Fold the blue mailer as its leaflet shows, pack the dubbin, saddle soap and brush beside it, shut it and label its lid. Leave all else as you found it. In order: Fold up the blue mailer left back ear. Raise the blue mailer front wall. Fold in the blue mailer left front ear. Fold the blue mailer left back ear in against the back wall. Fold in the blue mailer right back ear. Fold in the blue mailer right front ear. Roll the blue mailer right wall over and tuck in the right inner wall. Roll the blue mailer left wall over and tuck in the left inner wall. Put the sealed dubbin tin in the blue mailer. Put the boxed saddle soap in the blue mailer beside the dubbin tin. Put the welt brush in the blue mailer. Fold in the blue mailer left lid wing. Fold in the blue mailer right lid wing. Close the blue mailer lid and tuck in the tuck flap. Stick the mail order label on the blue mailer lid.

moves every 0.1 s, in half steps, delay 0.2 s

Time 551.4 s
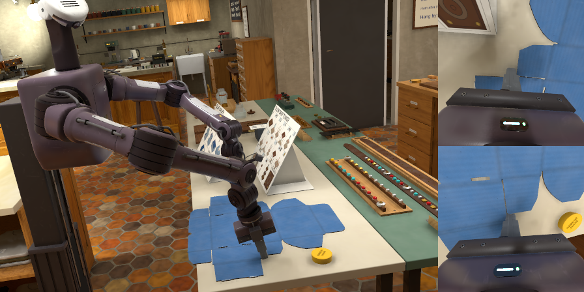C517 R513668510521598506598479504000e454561460 L509668606520598505505504400000e447563647

R505470508501500503540 L506476506
R498464529500500507540 L509482505498500503500
R489468552498500511540 L507490504499500506500
R482484564499500513540e530496558 L504494505501500505500
R476500567498500515540 L504494505500500504500
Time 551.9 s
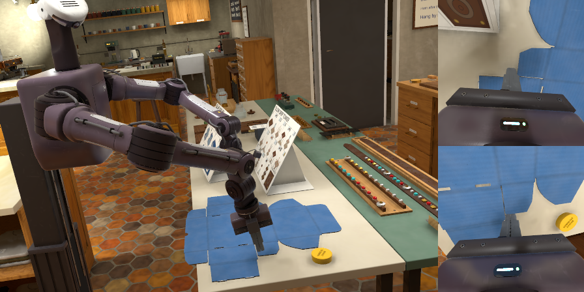C517 R511662514517598506598483504008e454559459 L508664607519598504505503400000e446561649

R474510566498500515540 L502494504499500506500
R474512566499500513536 L502494504500500507500
R473514563499500513500 L503496502501500505500
R478516552500500512500 L503494502500500504500
R487518529 L503494502499500506500
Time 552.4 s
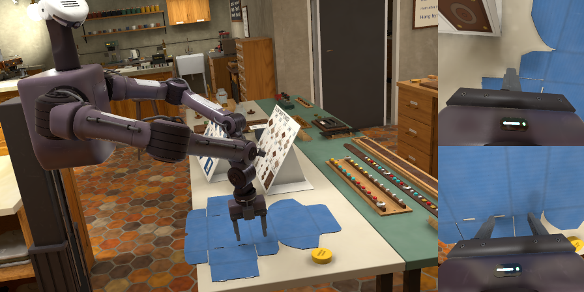C517 R506663532504600505600496504079e461561474 L510663608513599504505503400000e448561646

R496522507 L502494504499500506500
R498524496 L503494502501500505500
R498518496 L502494501501500505500
R497514498
hold
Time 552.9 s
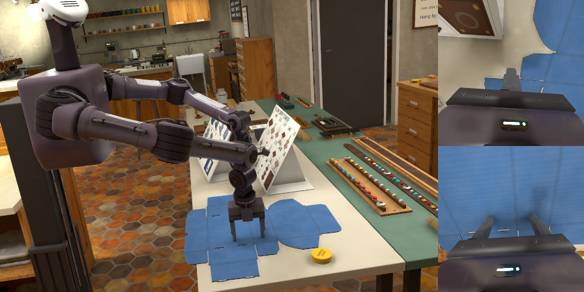C517 R504668538500600505600500504079e462564483 L512662609508600504505503400000e450560643

hold
hold
hold
L501500498
L502500497
hold
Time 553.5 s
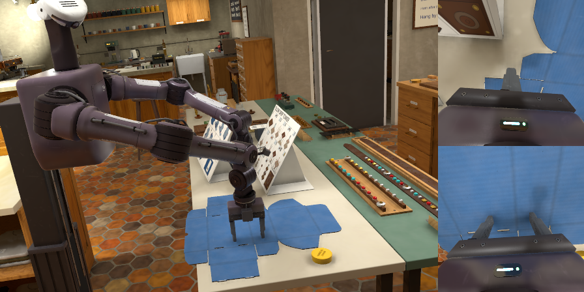C517 R504668538500600505600500504079e462565484 L512662609507600504505503400000e451560642

hold
hold
L500510496
L502522492
L501528491
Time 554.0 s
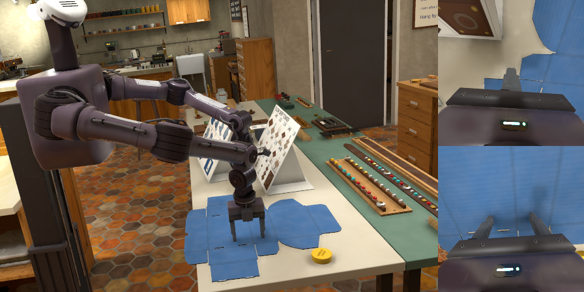C517 R504668538500600505600500504079e462565484 L512662608507600504505503400000e451560641

L501526491
L501516491
L498508492
L499502486
L499500478e509498482
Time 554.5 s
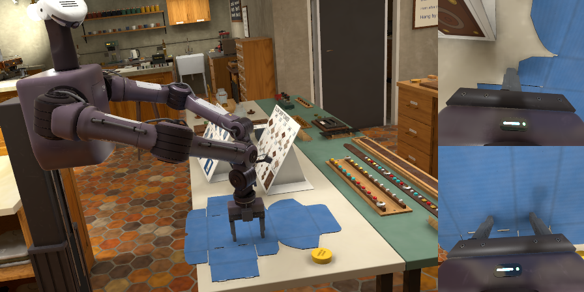C517 R504668538500600505600500504079e462565484 L512668606507600504505504400000e452564638

R497514498 L498492480
L499482486
L499474486
L500470481
L500468477
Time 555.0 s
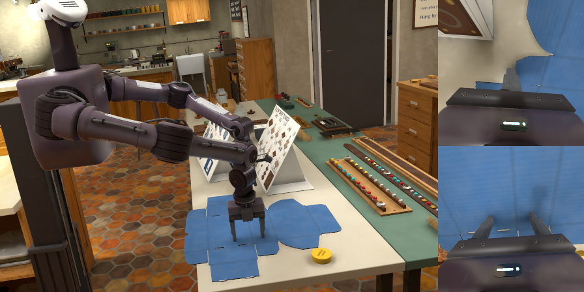C517 R504668538500600504600500504079e462565484 L512666605507600505505505400000e453563636

L499468474
L501470468496502500500
L501474463493502500500
L500478458490502501500
L500484453488502500500
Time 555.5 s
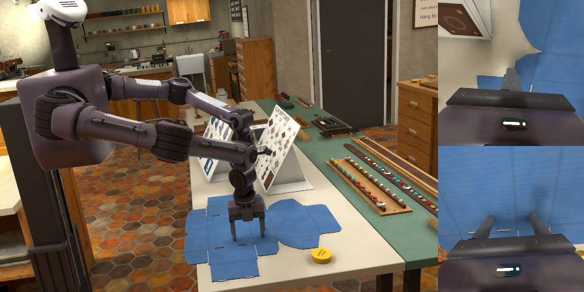C517 R504668538500600504600500504079e462565484 L513657600507600504505504400000e453559637

L501492449487502499500
L500498453484500500500
L502498454484500500500
L501504456487502499500e503506488
L500512453487502499500e503510483
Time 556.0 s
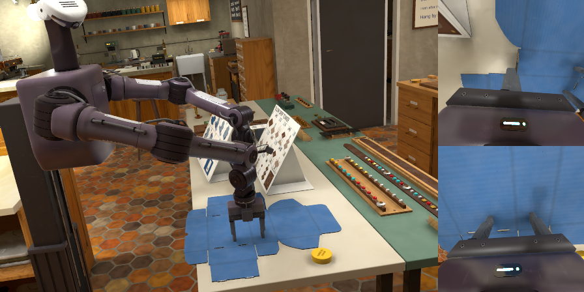C517 R504668538500600505600500504079e462565484 L513655590507599493504493400000e453559637

L500520453487500499500e501516482
L502530459487500499500
L501538468488500500500
L501540479
L500536488
